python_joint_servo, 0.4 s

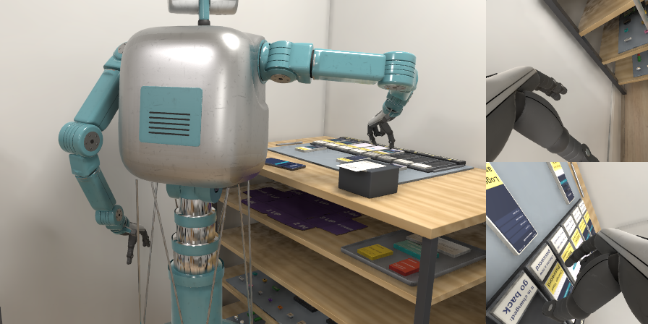R joints 70 85 -77 89 113 -37 -71, 501 -502 905, 30 -23 -93, 60 80 0, 41, tips 15 9 124, 15 85 125, 7 44 69. L joints -41 10 -4 77 17 17 -7, 100 270 532, 14 0 -99, -99 0 -14, 96, tips 15 12 123, 21 -106 124, 4 -106 125. Torso joints 290. Base. Camera -1183 -568 1200, 92 32 -22, 33 -94 1
right.servo_j([1.216, 1.480, -1.347, 1.547, 1.966, -0.649, -1.245])
right.gripper.move(0.041)
right.move_thumb(0.015, 0.009, 0.124)
right.move_index(0.015, 0.085, 0.125)
right.move_middle(0.007, 0.044, 0.069)
left.servo_j([-0.712, 0.168, -0.073, 1.345, 0.295, 0.302, -0.117])
left.gripper.move(0.096)
left.move_thumb(0.015, 0.012, 0.123)
left.move_index(0.021, -0.106, 0.124)
left.move_middle(0.004, -0.106, 0.125)
torso.move(0.290)
base.move(0.000, 0.000, 0.000)

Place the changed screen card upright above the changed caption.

right.servo_j([1.192, 1.814, -1.503, 1.886, 2.097, -0.454, -1.381])
right.gripper.move(0.040)
right.move_thumb(0.015, 0.008, 0.124)
right.move_middle(0.007, 0.043, 0.074)
